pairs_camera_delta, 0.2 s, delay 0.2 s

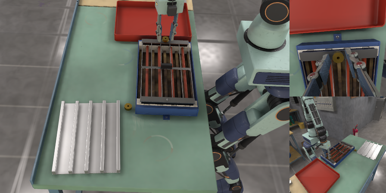R 84 -245 1367, -5 66 75, 98 -12 16, 38. Base. Camera 941, 4 -66 -75

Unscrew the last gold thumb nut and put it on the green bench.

position x=+1 y=+1 z=+0 rotation rx=-2.6 ry=+35.5 rz=+39.8 | base forward=+0 left=+0 turn_left=+0.0
